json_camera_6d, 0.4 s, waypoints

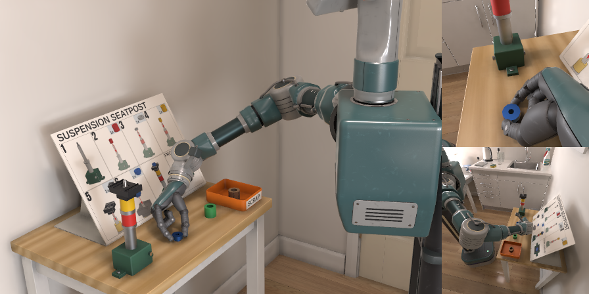R -109 215 1388, 35 90 -27, -87 20 -44, 12, tips 16 28 124, 16 65 125, 7 45 63, -10 43 56, -22 42 50. Base. Camera 1469, -3 -93 -36
{"arm": {"position": [-0.109, 0.215, 1.388], "rotation": [0.343, -0.393, -0.853, -0.872, 0.205, -0.444], "gripper": 0.012, "thumb": [0.016, 0.028, 0.124], "index": [0.016, 0.065, 0.125], "middle": [0.007, 0.045, 0.063], "ring": [-0.010, 0.043, 0.056], "little": [-0.022, 0.042, 0.050]}, "base": [0.000, 0.000, 0.000]}

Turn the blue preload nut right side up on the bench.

{"arm": {"position": [-0.109, 0.216, 1.388], "rotation": [0.342, -0.392, -0.854, -0.872, 0.205, -0.444], "gripper": 0.009, "thumb": [0.016, 0.029, 0.124], "index": [0.016, 0.065, 0.125], "middle": [0.007, 0.045, 0.063], "ring": [-0.010, 0.043, 0.056], "little": [-0.022, 0.042, 0.051]}, "base": [0.000, 0.000, 0.000]}
